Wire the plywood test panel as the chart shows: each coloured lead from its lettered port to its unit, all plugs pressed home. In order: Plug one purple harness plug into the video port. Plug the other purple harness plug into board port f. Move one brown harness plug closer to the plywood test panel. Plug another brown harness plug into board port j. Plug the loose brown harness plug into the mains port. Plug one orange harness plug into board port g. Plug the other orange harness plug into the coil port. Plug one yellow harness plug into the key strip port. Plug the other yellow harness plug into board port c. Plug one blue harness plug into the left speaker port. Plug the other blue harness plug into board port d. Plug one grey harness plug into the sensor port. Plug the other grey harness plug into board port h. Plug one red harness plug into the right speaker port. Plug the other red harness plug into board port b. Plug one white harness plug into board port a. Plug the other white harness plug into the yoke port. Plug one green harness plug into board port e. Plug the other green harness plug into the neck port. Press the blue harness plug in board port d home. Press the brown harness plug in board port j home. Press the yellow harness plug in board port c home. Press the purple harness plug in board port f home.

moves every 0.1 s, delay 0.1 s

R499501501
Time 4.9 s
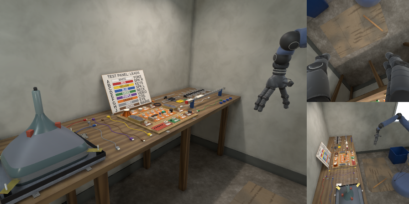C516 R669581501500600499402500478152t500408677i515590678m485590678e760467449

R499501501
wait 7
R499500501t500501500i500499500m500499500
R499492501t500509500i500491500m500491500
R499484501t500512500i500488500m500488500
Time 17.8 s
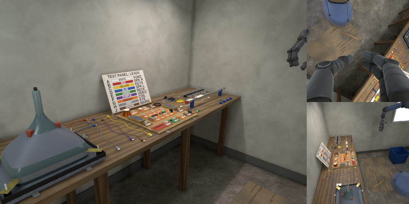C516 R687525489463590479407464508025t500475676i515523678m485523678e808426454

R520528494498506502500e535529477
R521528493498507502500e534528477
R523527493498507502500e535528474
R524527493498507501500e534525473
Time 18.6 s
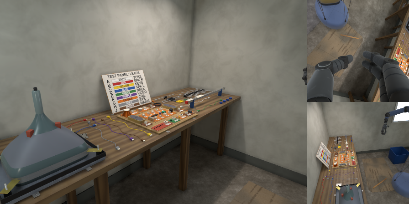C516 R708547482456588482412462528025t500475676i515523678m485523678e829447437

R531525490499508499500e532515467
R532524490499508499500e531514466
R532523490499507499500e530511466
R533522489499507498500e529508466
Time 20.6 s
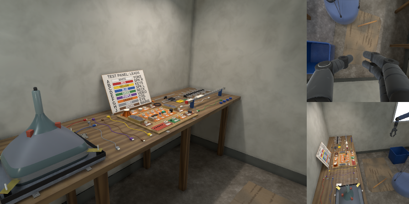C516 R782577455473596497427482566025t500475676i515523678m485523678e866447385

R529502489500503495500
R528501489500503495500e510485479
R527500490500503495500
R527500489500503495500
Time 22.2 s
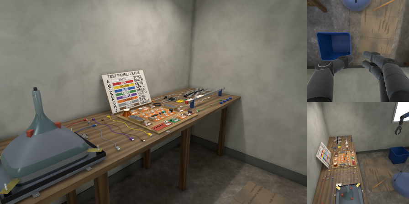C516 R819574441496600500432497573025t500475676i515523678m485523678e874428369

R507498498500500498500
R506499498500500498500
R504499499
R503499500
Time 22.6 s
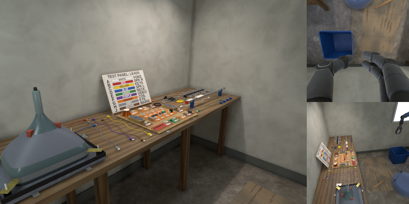C516 R823573440498600500432498573025t500475676i515523678m485523678e874426368

R501499500500500499500
R500500500
R499500500
Re499493500
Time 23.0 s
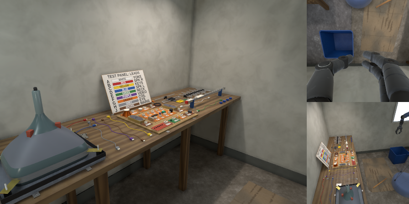C516 R824573440499600500432499573025t500475676i515523678m485523678e874425368

hold
hold
hold
B503498507
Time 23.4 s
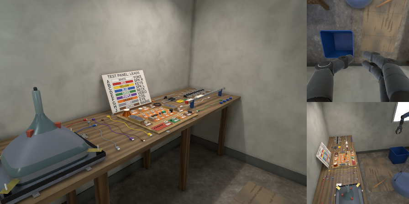C516 R824572440499600500432499573025t500475676i515523678m485523678e874425368

B509494523
B517490540
B523487554
B527485562
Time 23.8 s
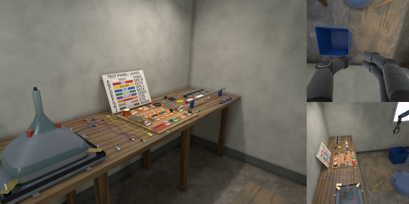C516 R811572460498600501425498566025t500475676i515523678m485523678e868426394

B528485565
B526487560
B521489548
B514492532
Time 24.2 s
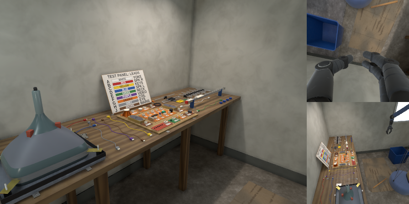C516 R785573490499600500415499552025t500475676i515523678m485523678e853427435

hold
B501499504
B500500502
B501499503
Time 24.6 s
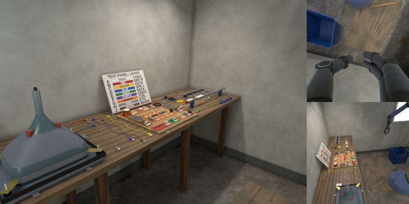C516 R781572494499600500413499550025t500475676i515523678m485523678e850426441

B502499504
B503498506
B503498508
B504497510
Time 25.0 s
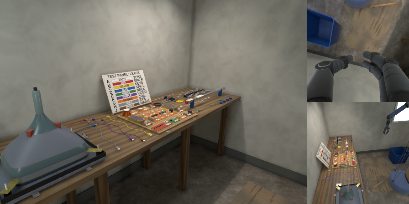C516 R778573498499600500412499548025t500475676i515523678m485523678e848427446

B504497511
B505497512
B506497514
B506496515
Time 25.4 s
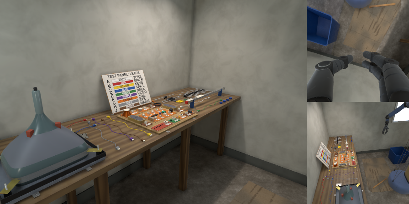C516 R772572503499600500411499545025t500475676i515523678m485523678e843427454

B506496516
B507496517
B507496517
B507495517
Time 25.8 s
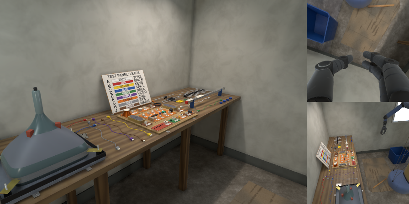C516 R763572510499600500409499541025t500475676i515523678m485523678e837427464

B508495518
B508495519
B508496519
B508496519
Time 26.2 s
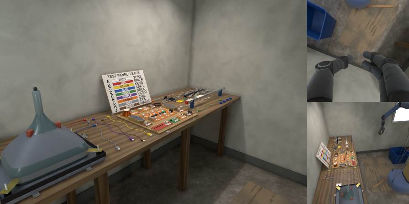C516 R753572518499600500407499536025t500475676i515523678m485523678e829427476

B508495518
B507495518
B507496517
B507496517
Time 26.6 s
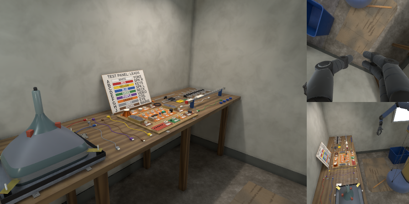C516 R743572524499600500405499531025t500475676i515523678m485523678e821427486

B507496516
B506496515
B506496514
B506496514
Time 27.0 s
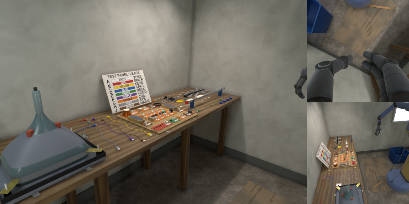C516 R734572529499600500404499526025t500475676i515523678m485523678e814427495

B505497513
B504497511
B504498509
B503498508
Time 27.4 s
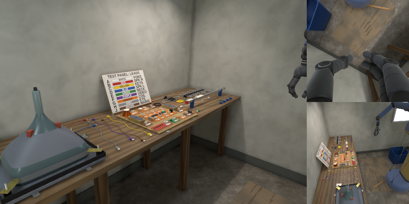C516 R727572533499600500403499523025t500475676i515523678m485523678e808427502

B503498507
B502499505
B501499503
hold
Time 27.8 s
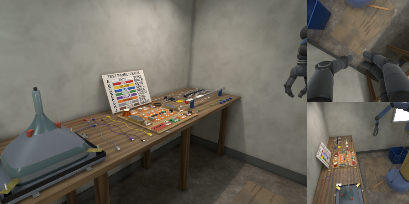C516 R724572535499600499402499522025t500475676i515523678m485523678e805427504

hold
hold
hold
hold
hold
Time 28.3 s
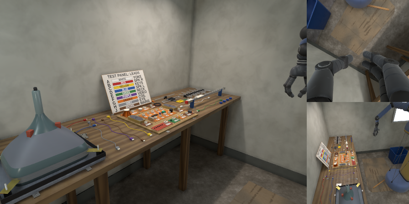C516 R724572535499600500402499522025t500475676i515523678m485523678e805427505

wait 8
R498500500
hold
hold
hold
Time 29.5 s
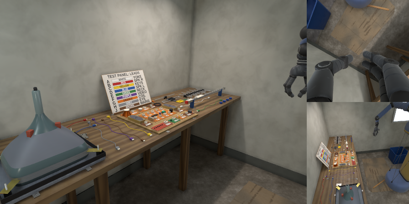C516 R724572535499600500402499522025t500475676i515523678m485523678e805427504

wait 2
B501499503
B504495512
B507491525
B511487537
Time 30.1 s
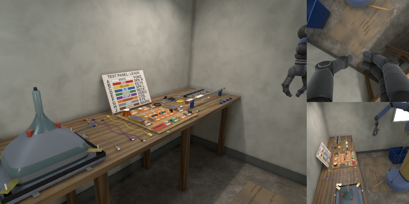C516 R717572538498600500402498518025t500475676i515523678m485523678e800427511

B514483548
B519480560
B522478569
B524475575
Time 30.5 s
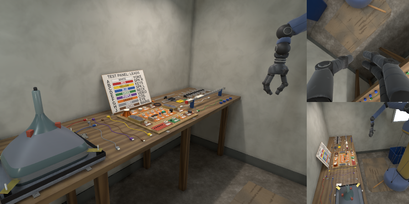C516 R686572552498600499400498502025t500475676i515523678m485523678e770428538

B524472578
B524471580
B525471581
B526471579
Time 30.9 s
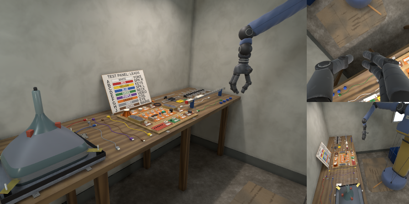C516 R635572560500600499402499479025t500475676i515523678m485523678e725425567

B523472574
B520475568
B517478560
B515482551
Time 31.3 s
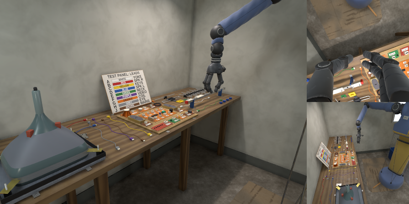C516 R595572561499600499408499460025t500475676i515523678m485523678e680424584

B512486540
B509490527
B505495514
B501497508
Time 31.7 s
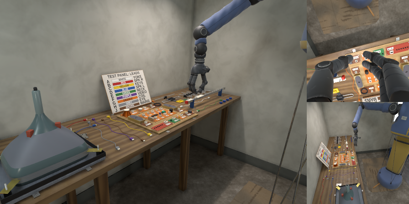C516 R577572558500600499412499452025t500475676i515523678m485523678e660424588

B500495512
B499488524
B499482537
B499476548
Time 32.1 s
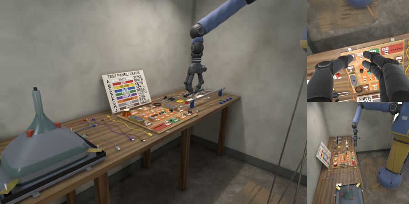C516 R566571554499600499415499447025t500475676i515523678m485523678e646425591

B499471558
B499467567
R500501500 B500464574
B501461578
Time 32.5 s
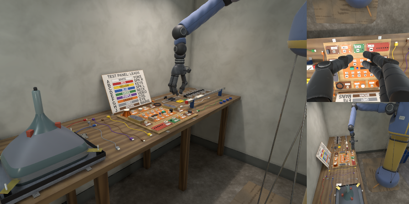C516 R536573546500600498427499432025t500475676i515523678m485523678e610424596

B501460580
B501460580
B500462578
B500464574
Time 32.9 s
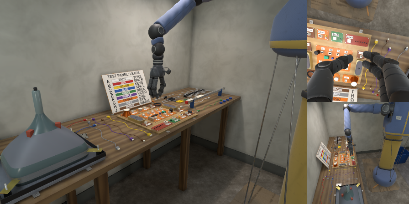C516 R504572526500600499444499417025t500475676i515523678m485523678e564424592

B500467568
B500471559
B500476549
B500481538
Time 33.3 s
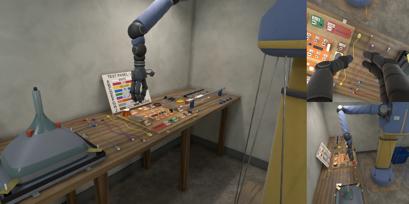C516 R483573507501600499460499409025t500475676i515523678m485523678e530424582

B500488525
B500494512
hold
hold
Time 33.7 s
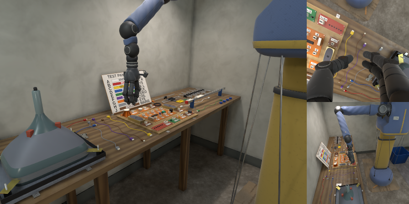C516 R478572500500600499464499407025t500475676i515523678m485523678e521423578

hold
hold
R501505498
R501511496
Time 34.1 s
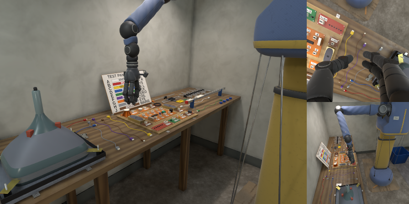C516 R478573500500600499464499407025t500475676i515523678m485523678e521424578

R501521493
R500529490
R500539486501501501500
R500545484
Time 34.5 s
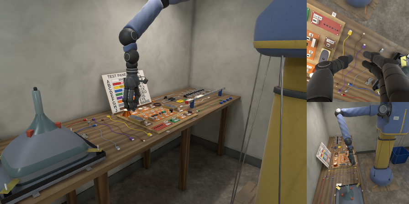C516 R477585497501600499463499407025t500475676i515523678m485523678e518435575

R501549484
R501548485
R501542488
R501533490500501501500
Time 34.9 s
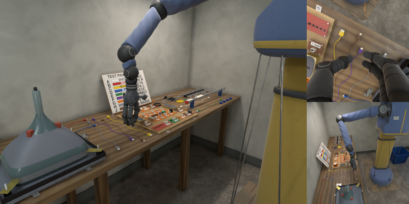C516 R477604491501600500463500407025t500475676i515523678m485523678e515452568

R501523494
R501514497
R502507499
R501502500
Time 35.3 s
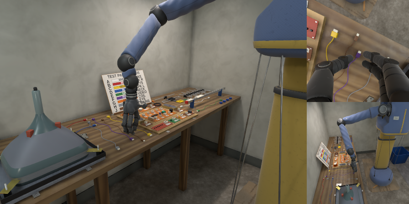C516 R477611489500600500462500407025t500475676i515523678m485523678e514458566

hold
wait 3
R501499500
hold
R502499500
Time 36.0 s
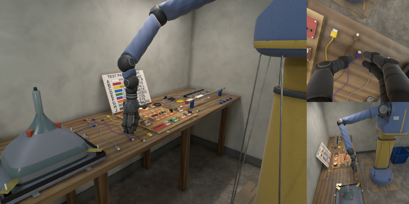C516 R477611489500600500462500407025t500475676i515523678m485523678e514457566

hold
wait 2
R500505500
R500511500500499500500
R501519499
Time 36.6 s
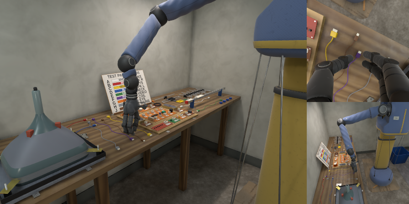C516 R477613489500600500463500407025t500475676i515523678m485523678e514459566

R501522499501499500500
R501518499
R501510500
R501505500
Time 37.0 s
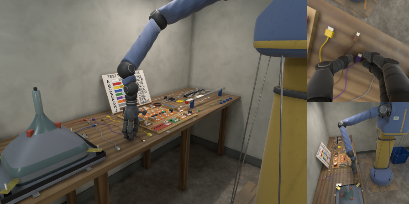C516 R477620489500600501464501407025t500475676i515523678m485523678e514464563

hold
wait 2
R502501499
R502503499
R501505500
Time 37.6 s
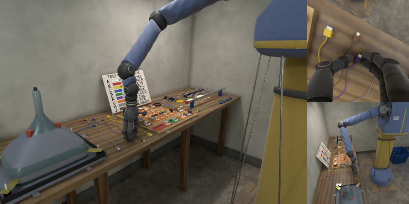C516 R477621489500600501464501407025t500475676i515523678m485523678e514465563

R501506500
R501500500i500501500m500501500
hold
hold
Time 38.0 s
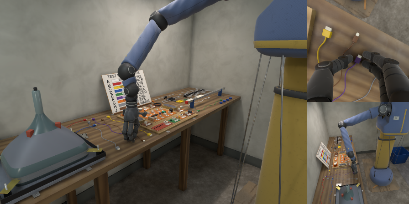C516 R477621489500600500464500407026t500475676i515523678m485523678e514465563

hold
hold
hold
R501500500t500504500i500496500m500496500
hold
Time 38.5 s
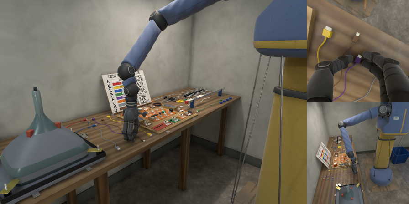C516 R477621489500600501464501407025t500476676i515523678m485523678e514465563

Rt500505500i500496500m500495500
R501501500t500505500i500496500m500495500
Ri500496500m500495500
Rt500505500i500496500m500495500
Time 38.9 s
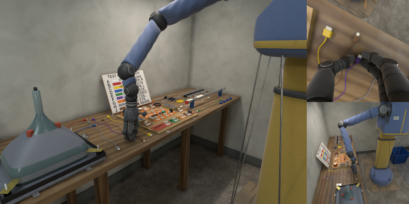C516 R477621489500600501463501407014t500481677i515518678m485517678e514465563

Rt500505500i500496500m500495500
Rt500505500i500496500m500495500
Rt500501500i500496500m500501500
Ri500495500m500501499
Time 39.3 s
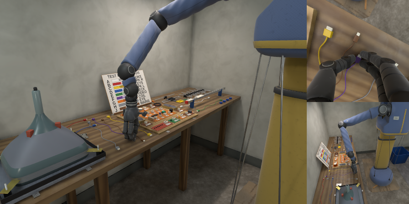C516 R477621489500600501464501407009t500482677i515514678m485514679e514465563

R501501499i500495500
Ri500495500
Rt500503499i500499500
Rt500506498i500498499m500497500
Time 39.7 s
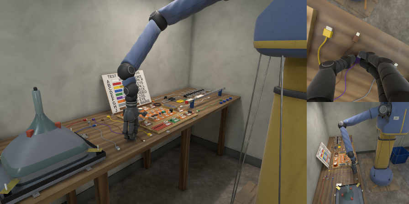C516 R477621489500600501464501407008t500482677i515510678m485515678e514465563

R501500499t500507497i500498498m500496499
Ri500497498
R501501500m500496499
R501501500i500499500
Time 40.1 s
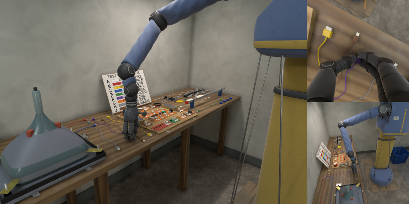C516 R477621489500600501464501407005t500484676i515509677m485515678e514465563

Rm500495498
hold
hold
R501499499
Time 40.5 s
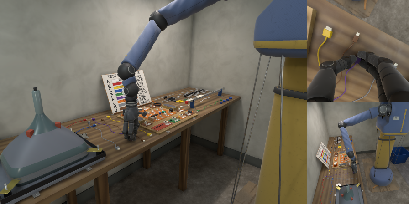C516 R477621489500600500464501407005t500484676i515509677m485515678e514465563

R502498498
R505496493
R508495488t500503500i500501501
R512495480500499500500
